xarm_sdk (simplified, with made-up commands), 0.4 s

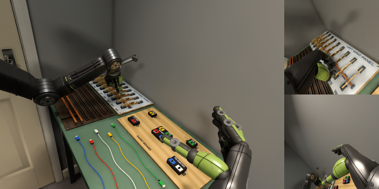R 417 -277 287, 19 98 7, 94 -20 26, 96, tips 15 -12 123, 21 106 124, 4 106 125, -13 107 122, -28 104 102. L 589 256 65, 19 -15 -97, -28 -96 10, 12, tips 15 -33 124, 23 -59 125, 6 -59 125, -10 -40 66, -21 -39 59. Base. Camera 174 -407 484, 57 67 -49, 79 -61 9
right.set_servo_cartesian([416.7, -277.4, 287.2, 74.4, -74.2, -175.9])
right.set_gripper_position(850)
right.move_thumb(14.9, -12.0, 123.1)
right.move_index(21.1, 105.6, 124.2)
right.move_middle(3.9, 106.3, 125.3)
right.move_ring(-12.6, 106.7, 121.6)
right.move_little(-28.1, 104.4, 102.2)
left.set_servo_cartesian([589.0, 255.8, 64.6, 174.4, -13.2, -15.0])
left.set_gripper_position(103)
left.move_thumb(14.8, -32.6, 123.9)
left.move_index(22.9, -59.1, 124.9)
left.move_middle(6.0, -59.3, 124.6)
left.move_ring(-9.5, -40.2, 65.6)
left.move_little(-21.3, -39.0, 59.3)
base.move(0.0, 0.0, 0.0)

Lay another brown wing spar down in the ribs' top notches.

right.set_servo_cartesian([416.3, -276.3, 287.6, 74.7, -74.2, -176.2])
left.set_servo_cartesian([517.4, 288.4, 65.5, 178.8, -10.5, -41.4])
left.set_gripper_position(116)
left.move_thumb(14.9, -32.7, 124.4)
left.move_index(23.5, -60.4, 124.9)
left.move_middle(5.8, -60.0, 124.8)
left.move_ring(-9.6, -40.2, 65.0)
left.move_little(-21.0, -39.0, 58.9)
base.move(-0.1, 0.1, 0.0)
